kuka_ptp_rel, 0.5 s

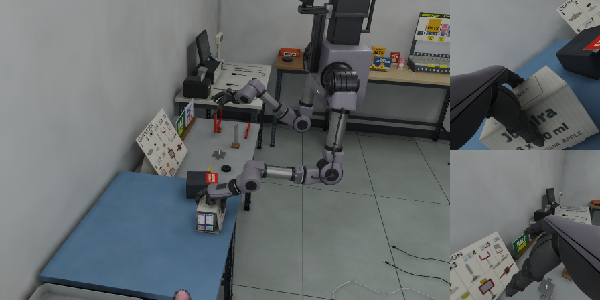R joints 2 -4 129 135 78 -100, 519 -282 1099, 70 -10 -71, 10 -97 23, 96, tips 15 -12 123, 26 105 124, 5 106 125, -16 106 122, -40 102 103. L joints -2 12 97 22 -40 -11, 528 315 899, 32 -5 -95, -93 15 -33, 95, tips 15 12 123, 26 -104 125, 5 -93 125, -12 -42 56, -28 -39 52. Torso joints 577. Base. Camera 506 1656 1865, -2 -88 -47, -100 1 3

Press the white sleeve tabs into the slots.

R: PTP_REL {A1 -0.12, A2 -0.05, A3 0.07, A4 -0.03, A5 -0.03, A6 -0.01}
L: PTP_REL {A1 1.85, A2 -0.21, A3 0.81, A4 -2.19, A5 -7.13, A6 1.72}
L: GRIP(68.7)
L: SET_thumb({thumb_x 1.1, thumb_y -0.1, thumb_z -0.2})
L: SET_index({index_x 0.3, index_y 1.5, index_z 0.2})
